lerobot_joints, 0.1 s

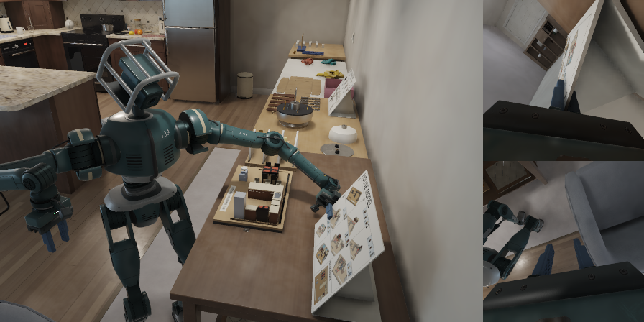R joints 109 81 -91 119 -78 104 3, 351 -357 188, 0 1 -100, 61 -79 -1, 39. L joints 70 63 -107 40 32 74 -91, 574 492 95, 72 -69 0, 60 63 -49, 3. Torso joints 371. Base. Camera 1286 -349 855, -75 48 -46, 53 85 1
{"right_j1.pos": 108.8, "right_j2.pos": 80.5, "right_j3.pos": -90.5, "right_j4.pos": 119.4, "right_j5.pos": -77.9, "right_j6.pos": 103.9, "right_j7.pos": 2.8, "right_grip.pos": 35, "left_j1.pos": 69.6, "left_j2.pos": 62.7, "left_j3.pos": -107.3, "left_j4.pos": 39.6, "left_j5.pos": 32.3, "left_j6.pos": 74.0, "left_j7.pos": -91.1, "left_grip.pos": 3, "t1.pos": 371.3, "forward.pos": 0.0, "left.pos": 0.0, "turn_left.pos": 0.0}

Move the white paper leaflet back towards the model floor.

{"right_j1.pos": 108.8, "right_j2.pos": 80.5, "right_j3.pos": -90.5, "right_j4.pos": 119.4, "right_j5.pos": -77.9, "right_j6.pos": 103.9, "right_j7.pos": 2.8, "right_grip.pos": 35, "left_j1.pos": 68.0, "left_j2.pos": 61.7, "left_j3.pos": -106.6, "left_j4.pos": 38.0, "left_j5.pos": 33.5, "left_j6.pos": 75.3, "left_j7.pos": -91.9, "left_grip.pos": 3, "t1.pos": 371.4, "forward.pos": -0.2, "left.pos": 0.1, "turn_left.pos": 0.0}
